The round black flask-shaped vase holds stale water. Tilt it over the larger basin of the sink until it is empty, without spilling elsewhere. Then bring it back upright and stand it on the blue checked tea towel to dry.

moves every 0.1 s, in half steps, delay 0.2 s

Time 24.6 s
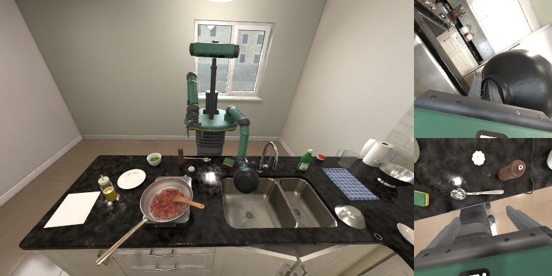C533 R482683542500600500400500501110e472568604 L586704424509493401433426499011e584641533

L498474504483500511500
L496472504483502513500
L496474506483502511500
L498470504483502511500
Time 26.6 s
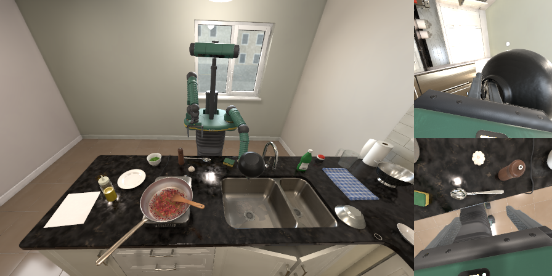C533 R482683542500600500400500501110e472568604 L586681425508447415463420547011e585657534

hold
hold
L494492502
hold
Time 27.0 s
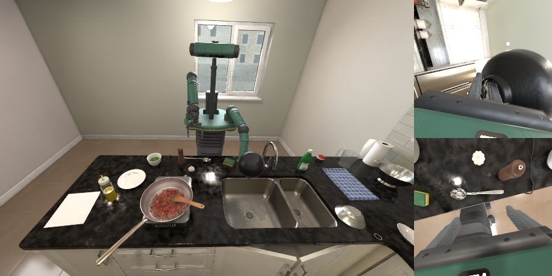C533 R482683542500600500400500501110e472568604 L586681425508447415463420547011e585657534

hold
hold
hold
hold
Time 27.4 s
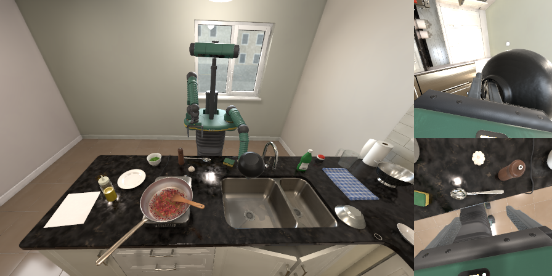C533 R482683542500600500400500501110e472568604 L585681425508447415463420547011e585657534

hold
hold
hold
hold
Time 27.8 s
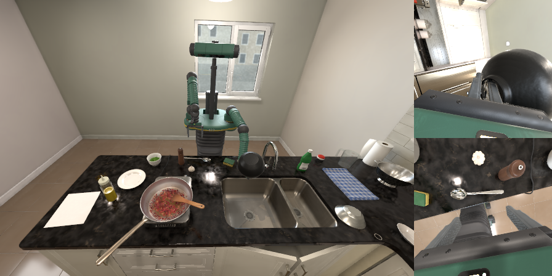C533 R482683542500600500400500501110e472568604 L585681425508447415463420547011e585657534

hold
hold
L498492502504498498500
L498494502508496494500
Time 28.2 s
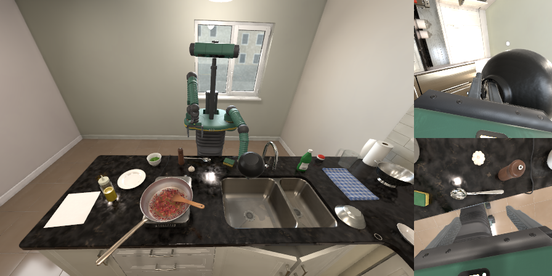C533 R482683542500600500400500501110e472568604 L585681425508447415463420547011e585657534

L498494502515492489500
L498496502521490487500
L498494500525490485500
L498496500527492483500
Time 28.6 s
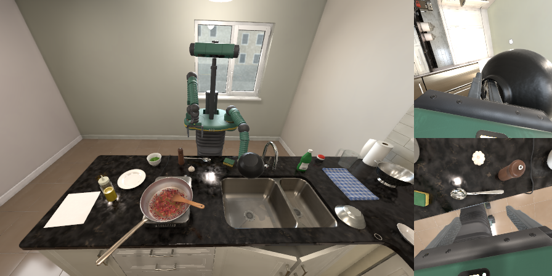C533 R482683542500600500400500501110e472568604 L585682425508454411456419538011e586649533

L498494500529492482500
L498494502529494482500
L496492502529496482500
L498494502529496482500
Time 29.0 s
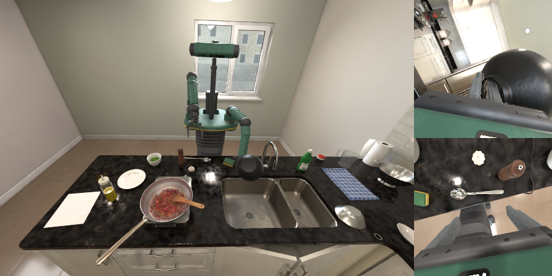C533 R482683542500600500400500501110e472568604 L585683424509474404443420517011e586634534

L498492502529498482500
L498492504529498484500
L498490506529500484500
L496490506529502484500
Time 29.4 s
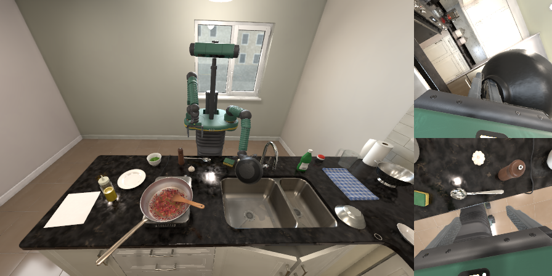C533 R482683542500600500400500501110e472568604 L585683424509499400430429494011e584620537

L496490504529502484500
L498490504527502485500
L498488506527506485500
L496488508527508485500
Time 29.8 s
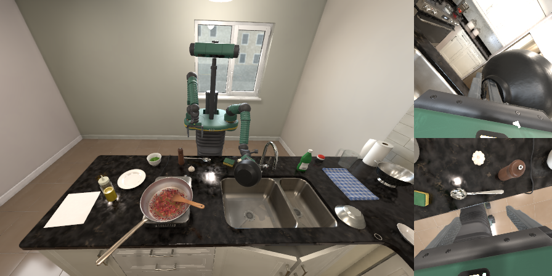C533 R482683542500600500400500501110e472568604 L585683424509519402422441481011e580608542

L498486508527508483500
L496482508523508483500
L495476510521510485500
L493474512523512485500
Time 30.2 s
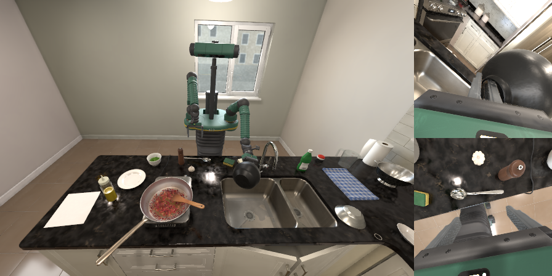C533 R482683542500600500400500501110e472568604 L585683425508540409413459474011e576601546

L493468514523514483500
L491464516521516483500
L491462518519516483500
L491458518519518483500
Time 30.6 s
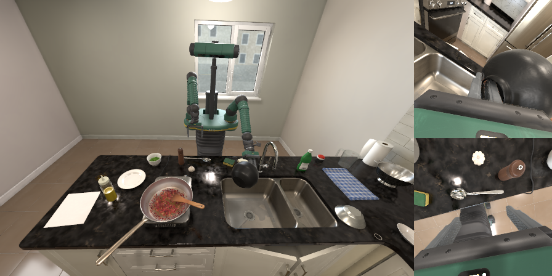C533 R482683542500600500400500501110e472568604 L584679427507556418405477477011e574596549

L489454519519520481500
L489454521517522481500
L489452521513522483500
L489452521513524483500
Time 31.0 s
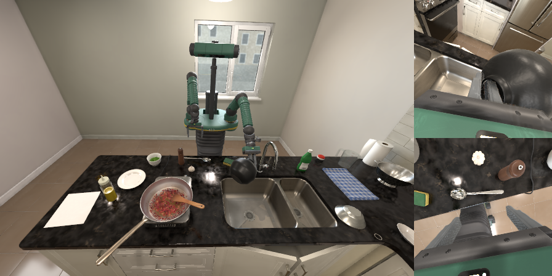C533 R482683542500600500400500501110e472568604 L583672430506568427401496489011e575593553

L487450521513526481500
L487450521511526481500
L487450521509526484500
L487450521507528482500
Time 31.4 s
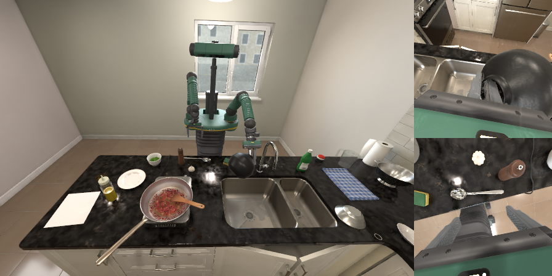C533 R482683542500600500400500501110e472568604 L581663434504576435401513508011e577590555

L487450521505530482500
L487450521505530482500
L487450521505528484500
L485448521505530484500
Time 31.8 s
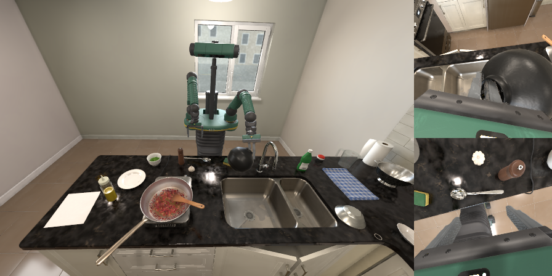C533 R481683542500600500400500501110e472568604 L579654438503579439408527530011e578588558

L485448521503530482500
L487448521501530482500
L485448521499530482500
L487444521499530482500
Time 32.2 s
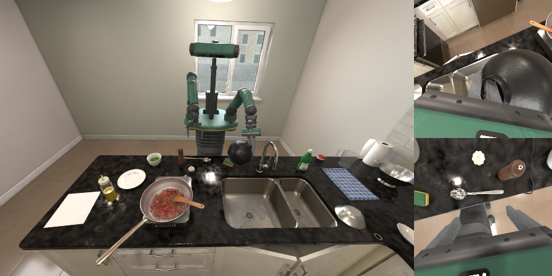C533 R482683542500600500400500501110e472568604 L577645441503581442422538550011e579586560

L487446521499530482500
L487442521497530482500
L487442523495530480500
L485440525495530480500
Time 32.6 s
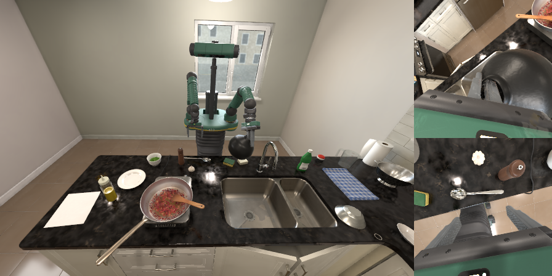C533 R482683542500600500400500501110e472568604 L574634445501580440445551566011e579583564

L485438525495530480500
L485434525493528480500
L485432525491528480500
L483432525491528478500
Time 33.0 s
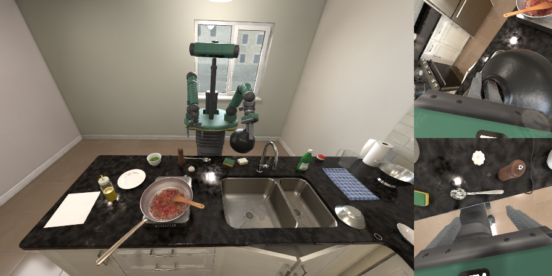C533 R482683542500600500400500501110e472568604 L572622449500577436470561573011e578579570

L483432525491526480500
L485436523489520483500
L489450519491516488500
L493464514496510492500
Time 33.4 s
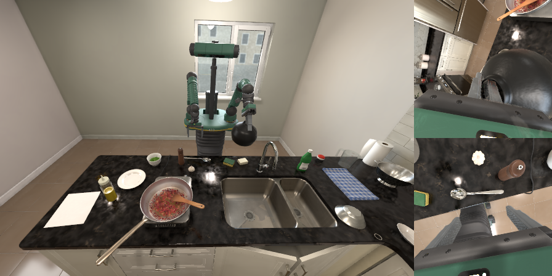C533 R482683542500600500400500501110e472568604 L569611452499573431491568572011e577575577

L497480510498506496500
hold
L498494506502500498500
hold
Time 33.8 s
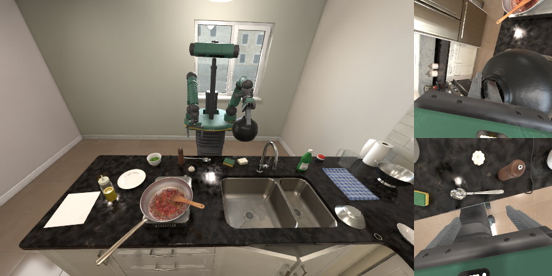C533 R481683542500600500400500501110e472568604 L568605454498569428500572569011e577574579

hold
L498492506502500500500
hold
hold
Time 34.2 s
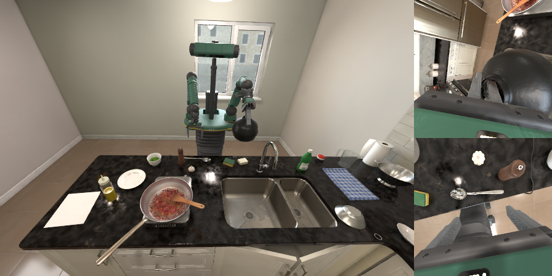C533 R481683542500600500400500501110e472568604 L568605454499570429500571570011e577574579

hold
hold
hold
L498494508
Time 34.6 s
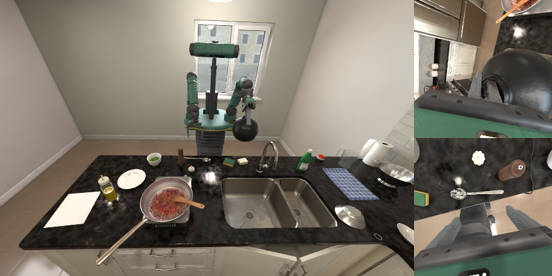C533 R482683542500600500400500501110e472568604 L568605454499570429500571570011e577574578

L498496508
L498494508502500498500
hold
L498492506
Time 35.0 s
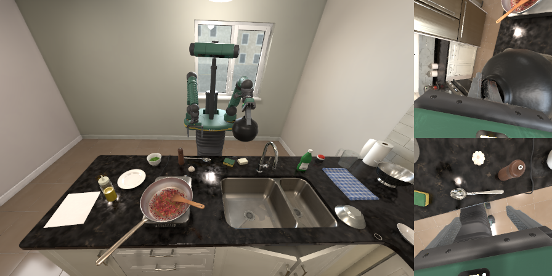C533 R481683542500600500400500501110e472568604 L568606454499571429500571571011e577574579

hold
B500501500
B500505500
B500512500
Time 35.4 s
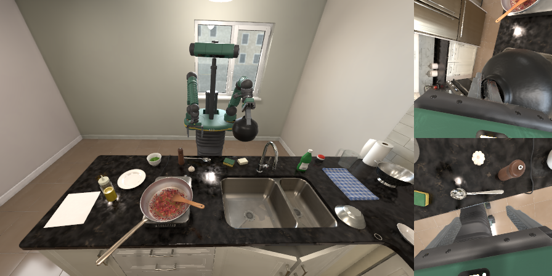C533 R481683542500600500400500501110e472568604 L568605454500571429501571571011e577574578

B499518501
B499524501
B499530501
B499536501
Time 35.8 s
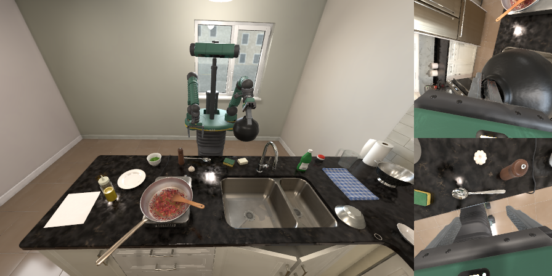C533 R486683542501600500400501501110e479568604 L572605454500571429501571571011e584574579

B498540501
B498545501
B498549501
B498554502
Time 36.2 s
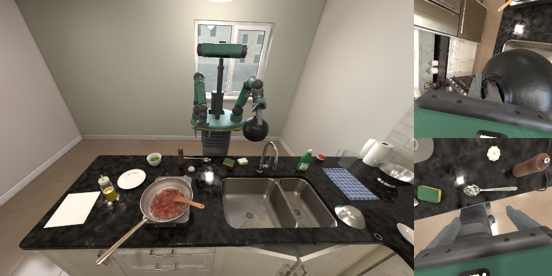C533 R504683542500600500400500500110e497568604 L590606455500571429500571571011e602574580

B498558502
B498562502
B498565502
B498567502
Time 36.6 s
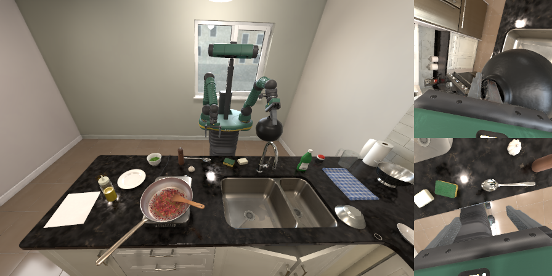C533 R528683543500600500400500500110e522568605 L615605456501571429500571571011e627574581

B498569502
B497571502
B497573502
B497573502
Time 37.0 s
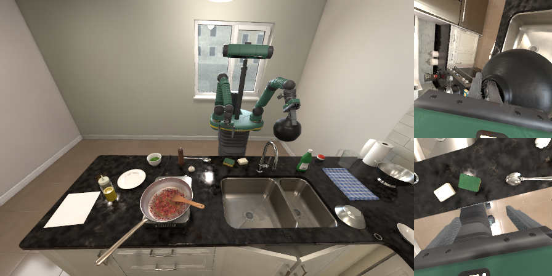C533 R563683544500600500400500499110e552568606 L650606457501571429500571571011e658574582

B498573503
B497573503
B497572502
B498570502
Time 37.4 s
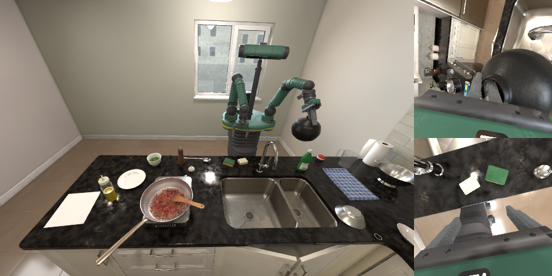C533 R591683545500600500400500498110e584568607 L680605459501571429499571571011e690574584

B498568502
B498566502
B498563502
B498560502
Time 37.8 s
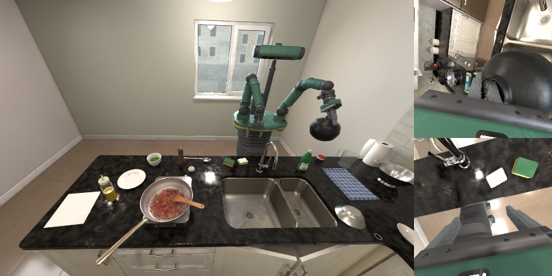C533 R623683546500600500400500498110e615568609 L712606461502571429499571571011e720574586

B497556502
B498552501
B498548501
B499543501
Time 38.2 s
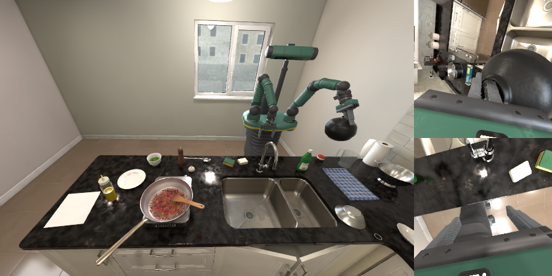C533 R649683548500600500400500497110e640568610 L739606463502571429498571571011e745574588

B499537501
B499532501
B499526501
B499520501
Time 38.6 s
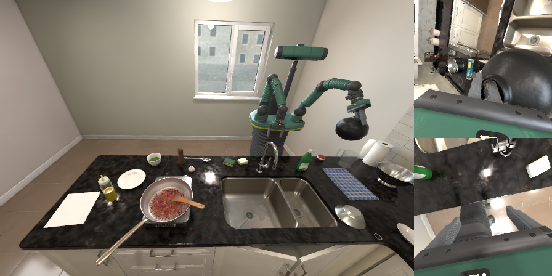C533 R668683549500600500400500497110e657568611 L758606464502571429498571571011e762574589

B499515501
B500509500
hold
hold
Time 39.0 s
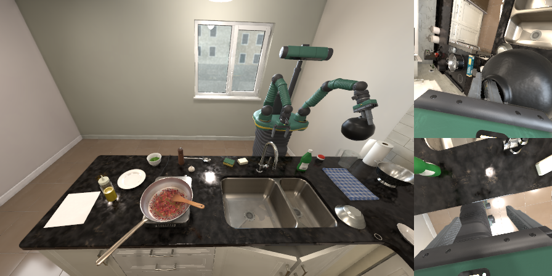C533 R676683549500600500400500497110e664568611 L766606465502571429498571571011e769574590

hold
hold
hold
L504494508
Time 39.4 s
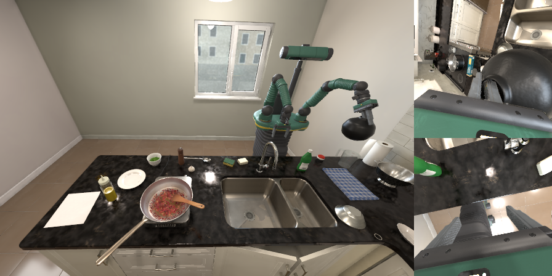C533 R675683549500600500400500497110e663568611 L765606465503571429498571571011e769574590

hold
hold
hold
hold
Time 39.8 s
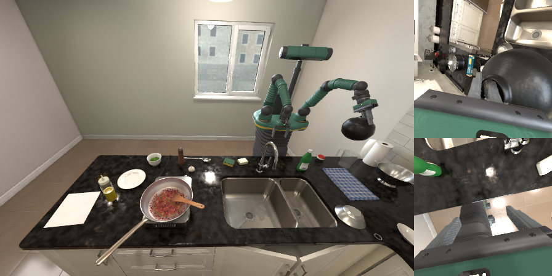C533 R676683549500600500400500497110e664568611 L766606465502571429498571571011e770574590

L508500504502498500500
L526508501500494500500
L550522495500488498500
L566532493500484498500
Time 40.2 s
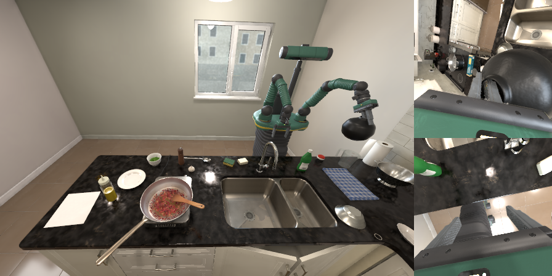C533 R676683549500600500400500497110e664568611 L767606464503571430497571571011e770575590

L582542490502482500500
L589546487502480500500
L591550487502478498500
L588554490502478498500
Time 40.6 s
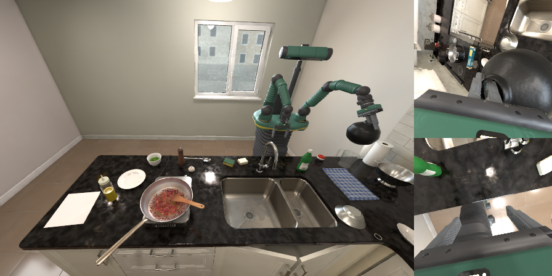C533 R676683549500600500400500497110e664568611 L784617461513570430488571569011e773576587

L578562492502480498500
L568572493500484498500
L554582495502486500500
L544588498502488500500
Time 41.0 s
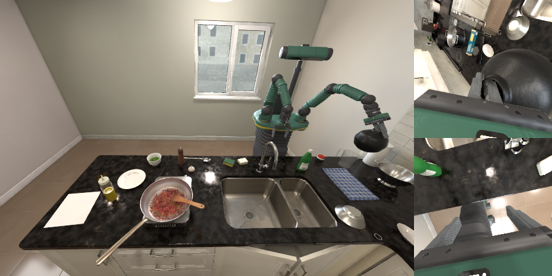C533 R676683549500600500400500497110e664568611 L800629457523570432480572567011e776580582

L530592500502492500500
L520596503502494500500
L512598503
L504598504
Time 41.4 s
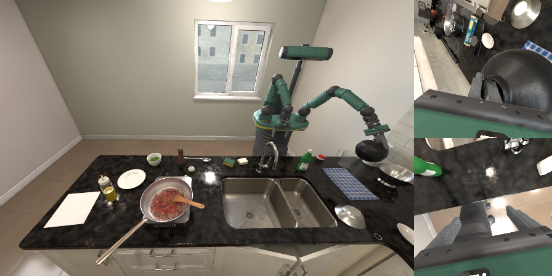C533 R676683549500600500400500497110e664568611 L810652456529569434475572565011e777584576

L498600506504498500500
L494600508
L492602508
L492600506
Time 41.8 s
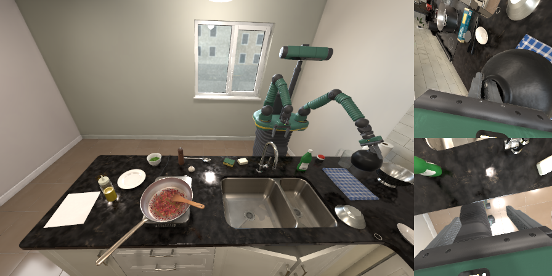C533 R676683549500600500400500497110e664568611 L812672455529569434475572565011e775590568

L492600506
L492596506
L494582508
L494564508
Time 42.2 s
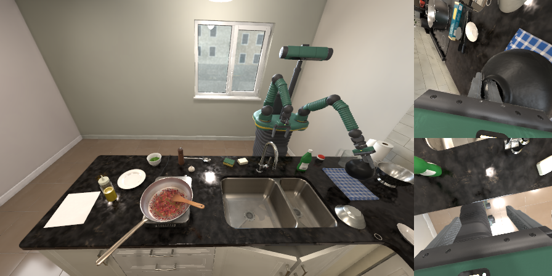C533 R676683549500600500400500497110e664568611 L812694455529569434475572565011e767600557

L494542508
L494524508
L494514506
L496512506
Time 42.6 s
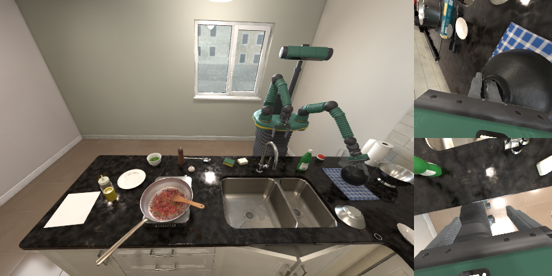C533 R676683549500600500400500497110e664568611 L812708455530570435475572565011e763608552

L496506506
hold
hold
hold
